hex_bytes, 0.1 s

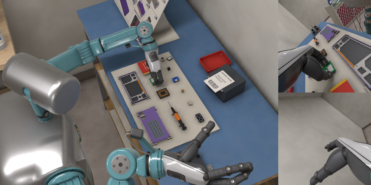R 119 705 415, 85 -15 51, 52 4 -85, 96, tips 15 -12 123, 21 106 124, 4 106 125. L -47 1274 1105, 0 100 0, -38 0 92, 30, tips 15 -24 125, 21 -69 126, 4 -69 125. Base. Camera 1305, -7 78 63, 100 9 0

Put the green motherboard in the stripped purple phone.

800800800800800800000800800800800800800800800800800800800800800800E718007F3806800810800800813806800800800
